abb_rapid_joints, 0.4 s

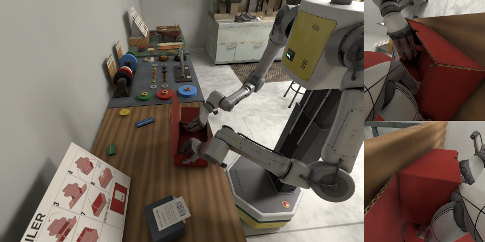R joints 6 11 -42 100 3 -31 -60, 588 -9 38, 85 -3 -52, 4 100 0, 0, tips 17 43 133, 25 57 136, 6 55 134, -12 53 131. L joints 14 35 -28 105 59 -51 -79, 612 192 47, 61 -6 -79, 10 100 0, 14, tips 13 -19 134, 26 -50 134, 7 -49 134, -11 -52 131. Torso joints 834. Base. Camera 636 709 715, -2 -76 -65, -100 5 -2
T_ROB_R: MoveAbsJ [5.6,11.4,-41.9,99.6,2.7,-30.9,-59.6], vmax, fine, tool0;
T_ROB_R: g_MoveTo 0.0;
T_ROB_R: Set_thumb [17.5,43.4,132.7];
T_ROB_R: Set_index [24.8,57.0,135.8];
T_ROB_R: Set_middle [5.6,55.2,134.4];
T_ROB_R: Set_ring [-11.9,53.2,130.9];
T_ROB_L: MoveAbsJ [14.0,34.8,-27.7,104.9,58.7,-51.4,-79.1], vmax, fine, tool0;
T_ROB_L: g_MoveTo 14.0;
T_ROB_L: Set_thumb [13.5,-19.2,133.8];
T_ROB_L: Set_index [25.9,-50.3,134.4];
T_ROB_L: Set_middle [6.6,-48.5,134.0];
T_ROB_L: Set_ring [-11.5,-51.6,131.2];
Set_torso [834.0];
Set_base [0.0,0.0,0.0];

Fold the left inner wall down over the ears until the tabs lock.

T_ROB_R: MoveAbsJ [5.2,11.5,-42.0,98.0,2.4,-27.8,-60.6], vmax, fine, tool0;
T_ROB_R: Set_thumb [20.5,76.4,115.6];
T_ROB_R: Set_index [19.9,34.2,124.4];
T_ROB_R: Set_middle [5.7,46.8,129.6];
T_ROB_R: Set_ring [-11.2,47.7,127.7];
T_ROB_L: MoveAbsJ [13.6,35.0,-27.4,104.7,58.9,-50.3,-80.4], vmax, fine, tool0;
T_ROB_L: g_MoveTo 0.6;
T_ROB_L: Set_thumb [12.5,-35.7,130.8];
T_ROB_L: Set_index [19.8,-35.1,126.9];
T_ROB_L: Set_middle [5.7,-41.7,130.1];
Set_base [0.0,0.1,0.0];
